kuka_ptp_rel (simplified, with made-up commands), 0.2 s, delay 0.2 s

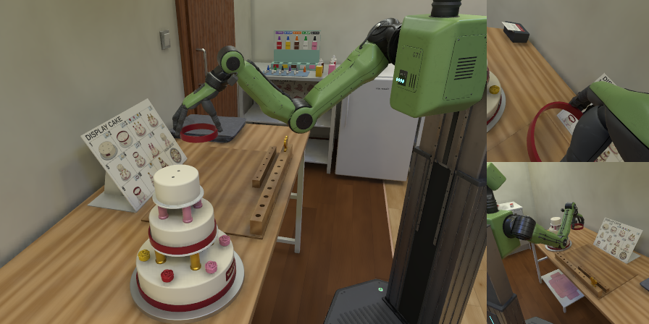R joints 47 6 91 -100 7, 663 -214 294, 0 0 -100, 98 -18 0, 96, tips 14 -16 121, 21 107 124, 4 105 125, -12 101 122. Torso joints 769. Base. Camera 823 781 676, -26 -86 -44, -95 30 -3

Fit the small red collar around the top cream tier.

PTP_REL {A1 4.18, A2 -4.04, A3 -6.89, A4 2.52, A5 -3.82}
GRIP(92.1)
